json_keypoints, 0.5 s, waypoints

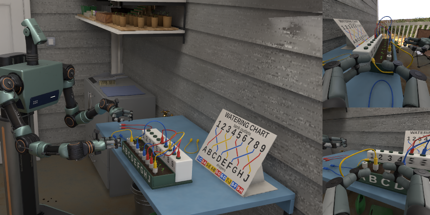R 655 -59 116, 39 92 1, 92 -38 9, 24, tips 0 -20 129, 12 21 130, -12 20 130. L 572 161 147, 89 -45 -12, -46 -88 -9, 22, tips 0 20 129, 12 -19 130, -12 -19 130. Base. Camera 1704 -1625 842, -44 85 -28, 89 46 2
{"right": {"points": [608.7, -169.7, 114.9, 634.8, -50.5, 114.2, 675.0, -67.4, 118.3], "thumb": [0.0, -20.1, 128.6], "index": [11.5, 21.1, 130.1], "middle": [-11.5, 20.4, 130.1]}, "left": {"points": [465.2, 214.5, 161.3, 561.8, 142.1, 145.1, 581.2, 179.3, 148.8], "thumb": [0.0, 20.1, 129.3], "index": [11.5, -19.0, 130.2], "middle": [-11.5, -19.2, 130.4]}, "base": [0.0, 0.0, 0.000]}

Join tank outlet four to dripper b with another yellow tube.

{"right": {"points": [630.5, -112.9, 109.5, 658.5, 5.7, 107.1, 696.7, -10.7, 111.0], "thumb": [0.0, -20.4, 129.3], "index": [11.5, 19.9, 130.4], "middle": [-11.5, 18.9, 130.5]}, "left": {"points": [465.2, 215.7, 161.0, 561.8, 143.2, 144.8, 581.1, 180.4, 148.5], "thumb": [0.0, 19.6, 128.7], "index": [11.5, -19.7, 129.9], "middle": [-11.5, -19.2, 130.3]}}
